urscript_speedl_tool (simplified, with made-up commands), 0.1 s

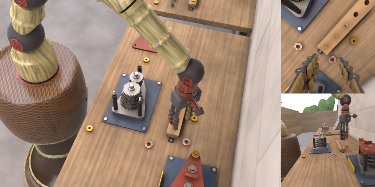R 149 1045 651, -1 100 1, 88 0 48, 50. Camera 2018, 0 80 59, 100 0 0

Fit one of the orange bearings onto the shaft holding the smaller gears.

speedl(in_tool([-0.094, 0.025, 0.210, 0.05, 0.03, -0.65]), a=5)
rq_move(159)
